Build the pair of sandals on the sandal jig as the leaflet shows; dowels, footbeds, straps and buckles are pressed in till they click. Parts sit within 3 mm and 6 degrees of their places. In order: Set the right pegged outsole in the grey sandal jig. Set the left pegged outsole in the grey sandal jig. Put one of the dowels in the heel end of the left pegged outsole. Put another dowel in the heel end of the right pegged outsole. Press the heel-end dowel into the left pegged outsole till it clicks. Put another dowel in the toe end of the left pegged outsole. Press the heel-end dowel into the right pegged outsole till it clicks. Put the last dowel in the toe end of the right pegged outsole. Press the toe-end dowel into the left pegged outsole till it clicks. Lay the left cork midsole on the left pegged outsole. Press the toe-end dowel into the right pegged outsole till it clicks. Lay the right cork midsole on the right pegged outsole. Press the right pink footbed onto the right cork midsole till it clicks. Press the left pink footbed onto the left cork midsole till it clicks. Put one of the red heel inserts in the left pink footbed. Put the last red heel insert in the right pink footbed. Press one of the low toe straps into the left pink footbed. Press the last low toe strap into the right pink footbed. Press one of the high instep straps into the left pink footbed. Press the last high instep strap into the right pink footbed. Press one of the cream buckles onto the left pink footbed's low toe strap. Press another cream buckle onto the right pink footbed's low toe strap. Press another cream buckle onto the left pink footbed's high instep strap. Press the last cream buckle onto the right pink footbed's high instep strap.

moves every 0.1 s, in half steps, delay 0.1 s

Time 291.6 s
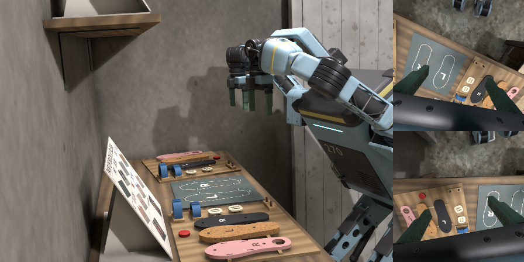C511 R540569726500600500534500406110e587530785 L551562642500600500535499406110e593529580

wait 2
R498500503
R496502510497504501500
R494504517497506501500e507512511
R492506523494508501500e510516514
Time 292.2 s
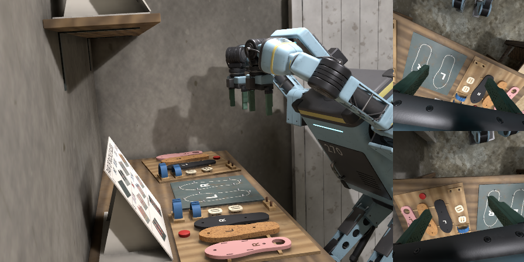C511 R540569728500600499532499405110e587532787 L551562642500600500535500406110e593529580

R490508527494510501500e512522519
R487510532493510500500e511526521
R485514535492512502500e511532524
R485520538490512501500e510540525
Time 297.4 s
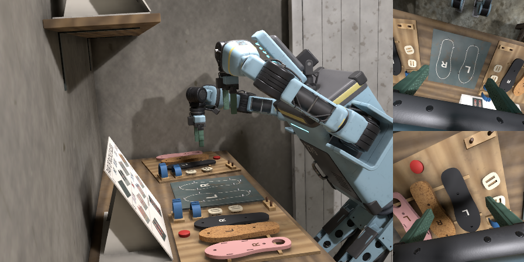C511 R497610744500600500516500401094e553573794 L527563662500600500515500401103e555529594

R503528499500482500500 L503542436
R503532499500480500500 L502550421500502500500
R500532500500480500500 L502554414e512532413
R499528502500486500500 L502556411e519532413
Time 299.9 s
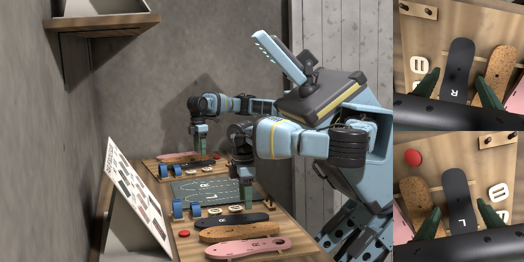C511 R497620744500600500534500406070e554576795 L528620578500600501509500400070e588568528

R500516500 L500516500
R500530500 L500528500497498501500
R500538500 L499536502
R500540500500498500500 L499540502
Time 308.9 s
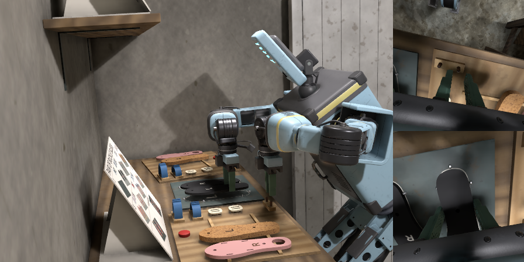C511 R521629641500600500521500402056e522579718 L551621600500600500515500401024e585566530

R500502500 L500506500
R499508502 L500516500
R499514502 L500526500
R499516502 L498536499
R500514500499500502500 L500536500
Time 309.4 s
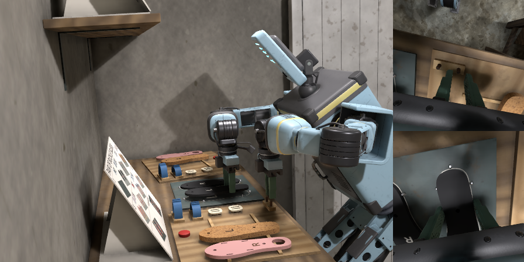C511 R521630641500600500521500402056e522580718 L551624600500600500515500401024e585568530

R500510500 L501532498
R500510500 L500520500
R500512500 L500508500
R500508500
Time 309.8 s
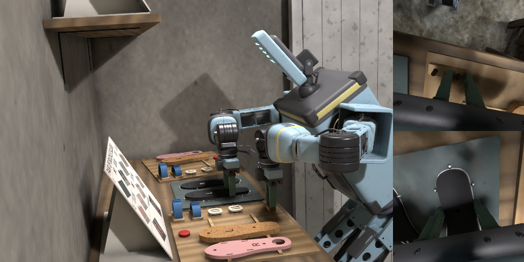C511 R521633641499600500521500402056e522582719 L551631600500600500515500401024e585571530

R500504500
hold
L500500500499500502476
hold
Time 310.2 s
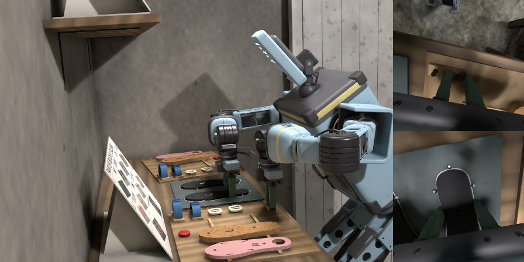C511 R521634641499600500521500402056e522582718 L551631600500600500515500401017e585571530

hold
hold
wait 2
R500502500500500500513
hold
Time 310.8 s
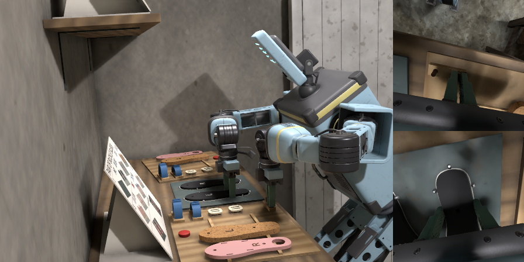C511 R521634641499600500521500402058e522582718 L551631600499600500515500401006e585571530

R500500500
hold
R500492500
R500480500
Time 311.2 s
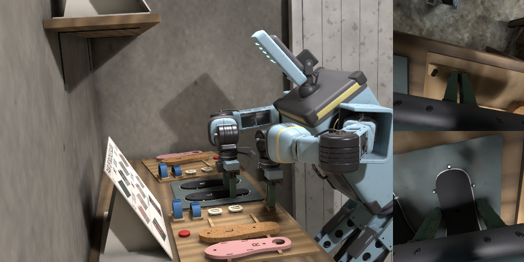C511 R521634641499600500521500402069e522582718 L551631600499600500515500401006e585571530

R501462506500500500460 L500494500
R501444517500500500460 L500484500
R503440540500500500460e495464537 L497472505
R504450569500502500472 L493462512
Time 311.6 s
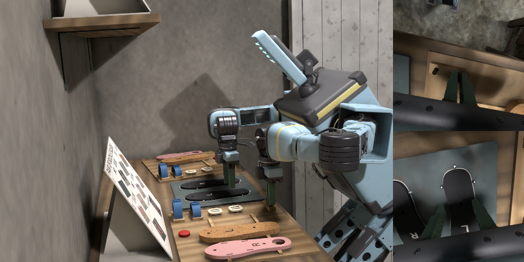C511 R521625644499600500521500402045e522579720 L551628600499600500515500401006e585570530

R506464591 L479460529
R505480605 L461464554e439472540
R507492609501502498500 L449476570e422470560
R506498610e520504607 L442488577
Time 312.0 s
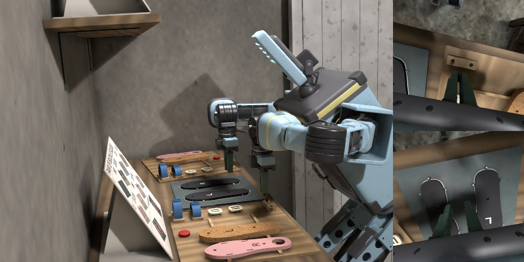C511 R523618667499600500519500402024e523575743 L544620611499600499515500401006e573564539

R506500610501502498500e529502608 L441496579
R507498609e538500609 L438498579
R509502610501502498500e545504604 L441504579
R507498609501504498500 L441506579
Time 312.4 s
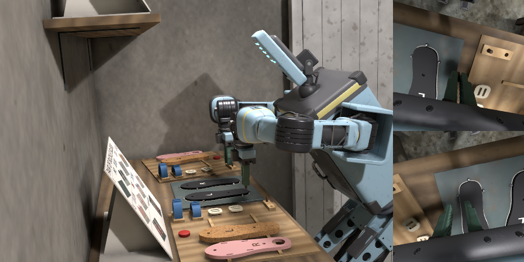C511 R524618688500600500518500402024e528575761 L532620626500600499515499401006e561562551

R507500609 L446510575
R507500609500502500500 L453514563
R507500609500502500500 L466520542
R507498609 L482522522
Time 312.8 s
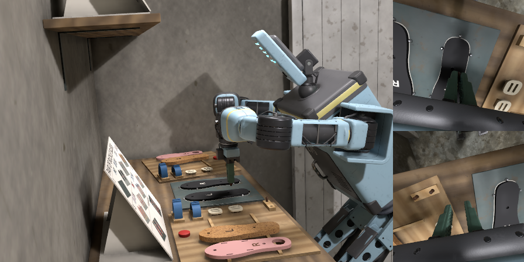C511 R526618711500600499516499401024e542576783 L522622641500600500515500401006e550563567

R507502601501502498500 L496516507
R506506589 L500508500
R504510564
R503518533
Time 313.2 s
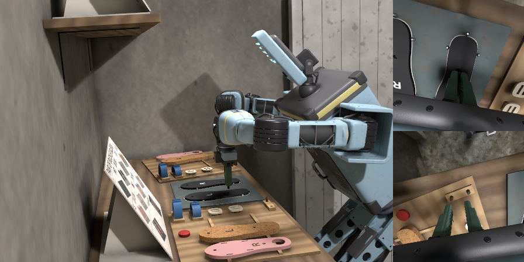C511 R528619733501600499515499401024e563577801 L521625642500600500515500401006e548565570

R501516510
R499508502
hold
hold
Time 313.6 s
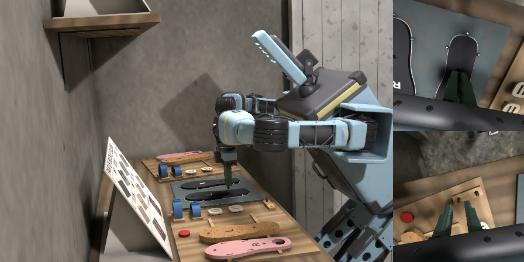C511 R528621735501600499515499401024e565577802 L520625642500600500515500401006e548565570

R500510500 L500506500
R498522499 L500512500
R498534499502500501500 L499514502
R498540499 L499512502
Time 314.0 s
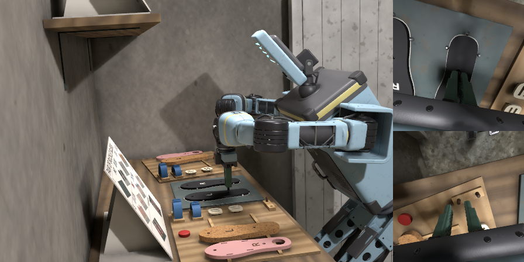C511 R528625735501600500515500401024e565579802 L520627643500600500515500401006e548567570

R501534498 L500512500
R501524498e504498505 L502512501
R502514501 L500512500
L500510500
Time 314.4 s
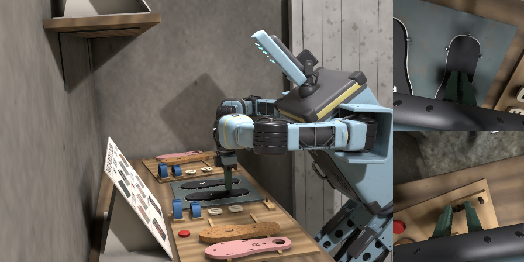C511 R528631734500600500515500401024e565579802 L520630643500600500515500401006e548568570

R500500500 L500506500
R498500499500500500476
hold
hold
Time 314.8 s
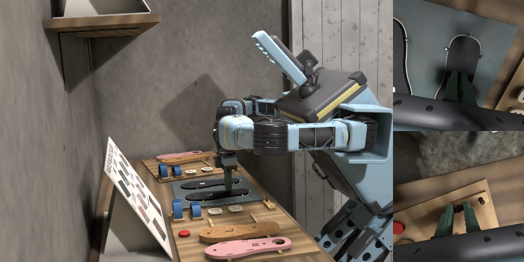C511 R528631734500600500515500401007e565579802 L520630643499600500515500401006e548568570

hold
hold
hold
L500504500500500500512
hold
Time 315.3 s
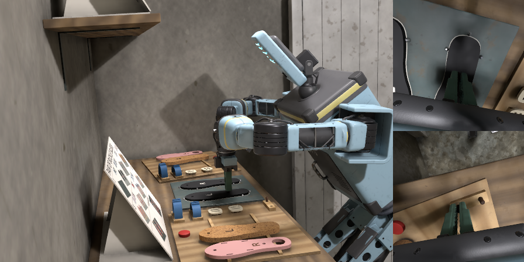C511 R528631734500600500515500401006e565579802 L520630643499600500515500401010e548568570

L500504500
hold
R500494500 L500494500
R501484498 L500484500
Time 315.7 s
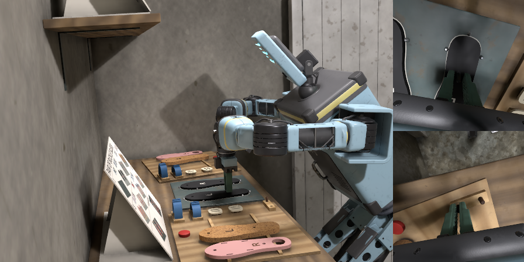C511 R528631734500600500515500401006e565579802 L521630643499600500515500401018e548569570

R498470489 L500476500
R494460475 L500474500
R491462454 L500480500
R484470431
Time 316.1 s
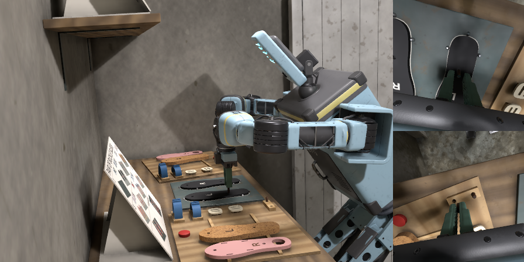C511 R527623729500600500515500401006e559578798 L521625643499600500515500401018e548566570

R482482413 L500500500501500498482
R480494400
R479502402 L500500500500500500500
R481504410e436498422
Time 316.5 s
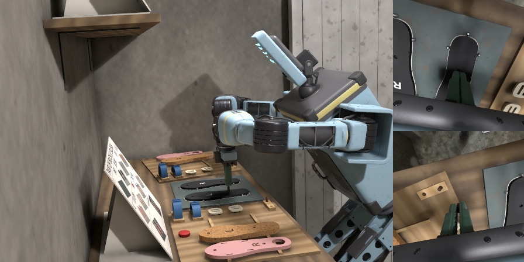C511 R523621711501600501515501401006e545578787 L521625643500600500515500401000e548566570

R484504428e454494438 L500502500
R490502451 L501506498
R495502473 L500508500
L500508500
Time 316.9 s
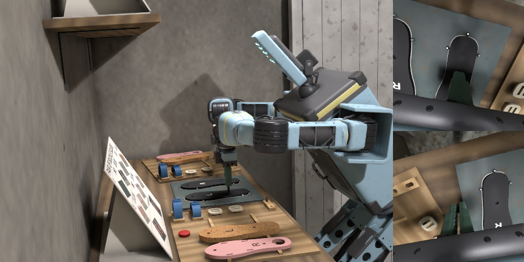C511 R520622697500600501515501401006e534578772 L521626643500600500515500401000e548567570

L500506500
L500506500
hold
hold
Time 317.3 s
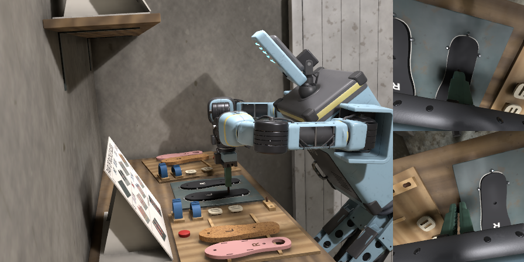C511 R520622697500600500515500401006e534578772 L521626643500600500515500401000e548567570

L501518498
L502528497
L503538495
L503544495e499516497
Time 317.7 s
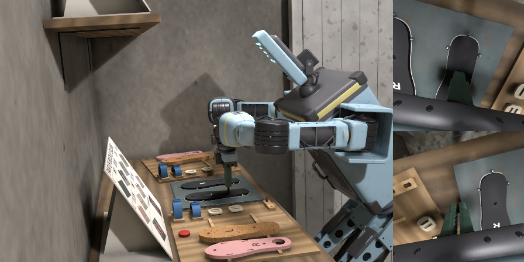C511 R520622697500600500515500401006e534578772 L520626643498600501515501401000e548567569

L503544495e499516497
L503542495e498518499
L502532497e497510505
L501520498e497508505
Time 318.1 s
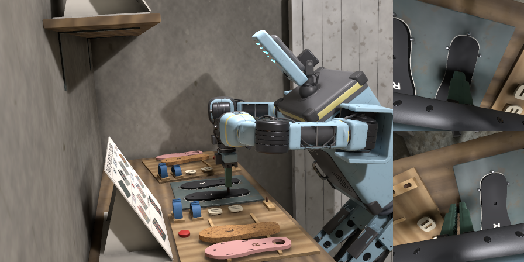C511 R520622697500600501515501401006e534578772 L521627643498600501515501401000e548567569

L501512498e498504503
L500504500
L500504500
hold
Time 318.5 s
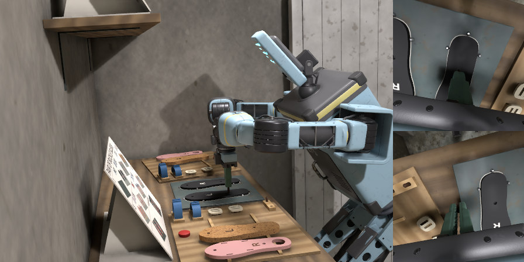C511 R520622697500600501515501401006e534578772 L520627643500600500515500401000e548566570

hold
L504492498
R499500497 L508478491500500500524
R498500489 L527468472
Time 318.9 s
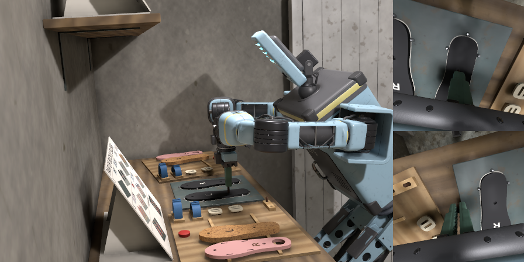C511 R520622697500600500515500401006e534578772 L521624642500600500515500401000e549565569

R495500473 L548466450
R490504449 L563474434
R485506427 L571484424
R483508418 L576490420e565492420
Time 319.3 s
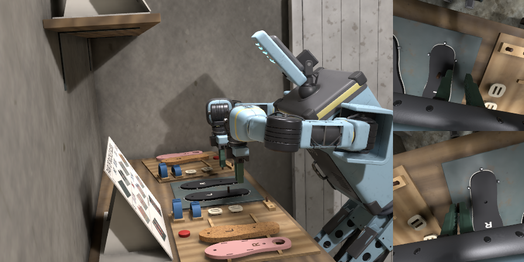C511 R518622687500600501515501401006e529578762 L533619629499600500515500401024e558563554

R484510424 L576494420
R490512449 L568498429
R494514475 L555504443
R498510492 L534512465
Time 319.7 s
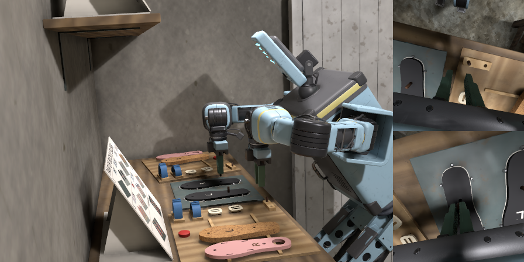C511 R515625675500600501515501401006e525580751 L548618613499600500515500401024e572564539

L514518485
L502514497
hold
hold
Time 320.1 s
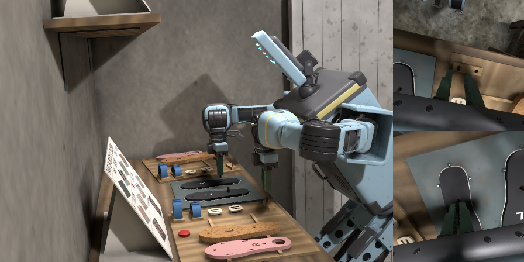C511 R515625675500600501515501401006e524580751 L549621611499600500515500401024e574565537

R500500500
R500502500 L500502500
R500508500 L500510500
R500512500 L503522499
R500514500 L503532499
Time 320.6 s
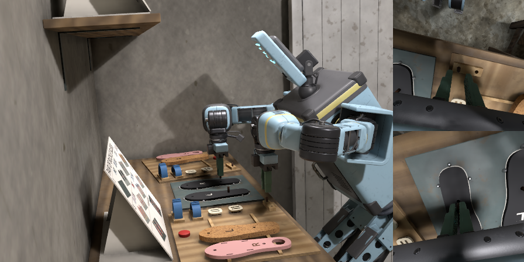C511 R515627675500600501515501401006e525581751 L550623611500600500515500401024e574567537

R500514500 L500538500
R500512500 L500534500e498512499
R500510500e502498501 L500526500e496506500
R500510500 L500514500
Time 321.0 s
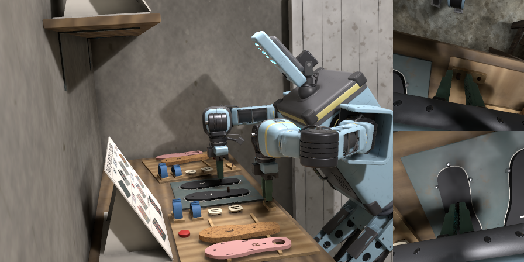C511 R515629675500600501515501401006e525582751 L550630611500600500515500401024e574569537

R499510502
R500510500
hold
L500500500500500500476
hold
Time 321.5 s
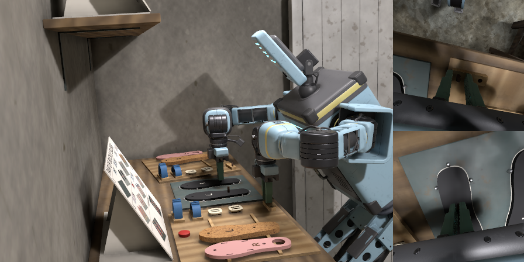C511 R515630675500600501515501401006e525582751 L550631611499600500515500401023e574570537

hold
hold
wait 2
R500504500500500500512
hold
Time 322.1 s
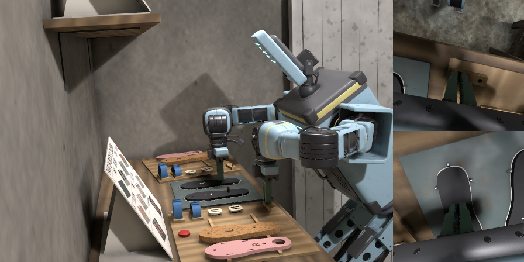C511 R515630675500600501515501401006e525582751 L550631611499600500515500401006e574570537

hold
hold
R500494500 L497494501
R500484500 L497484501
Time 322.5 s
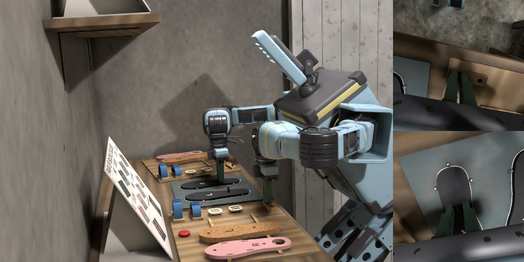C511 R515631675500600501515501401018e525582751 L550631611499600500515500401006e574570537

R500476500 L491472504
R500476500 L480462509
R500482500 L463462517
R500490500 L442470525
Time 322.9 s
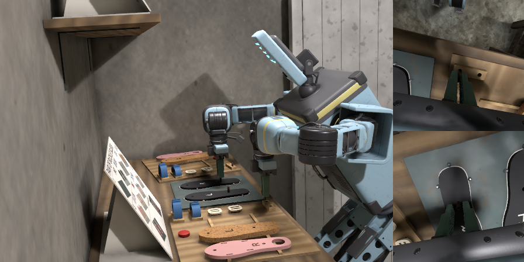C511 R515627675500600501515501401018e525580751 L548625612499600500515500401006e573567538

R500498500500500500482 L430480529
L426490531e457492542
L438498527e465494537
R500500500 L458500518e476498527
